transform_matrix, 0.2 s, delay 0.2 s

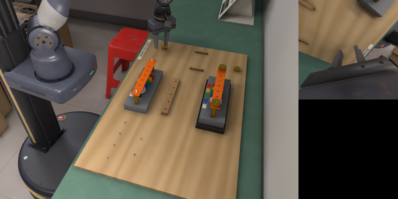R 419 293 879, 0 -1 -100, -60 -80 1, 39. Base. Camera 773 -647 1521, -29 66 -70, 92 40 0
matrix: 0.799 -0.601 -0.001 0.419 -0.601 -0.799 -0.006 0.293 0.003 0.006 -1.000 0.879; gripper: 0.039
base: 0.000 0.000 0.000

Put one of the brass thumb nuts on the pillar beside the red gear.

matrix: 0.911 -0.413 -0.004 0.410 -0.413 -0.911 -0.003 0.359 -0.003 0.005 -1.000 0.851
